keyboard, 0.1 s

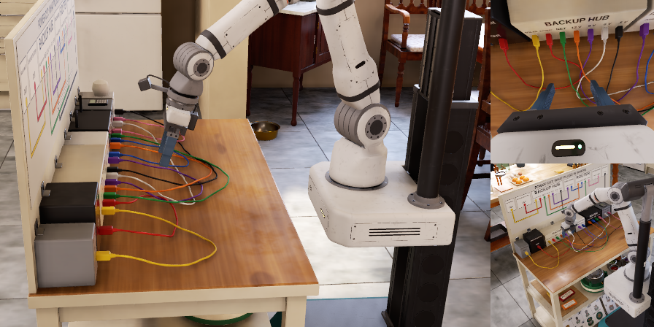R -165 575 1472, -29 96 -4, -13 0 99, 70. Base. Camera 1471, 1 37 93, 100 -3 0

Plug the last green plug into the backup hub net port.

> d12 r5 w4 x1
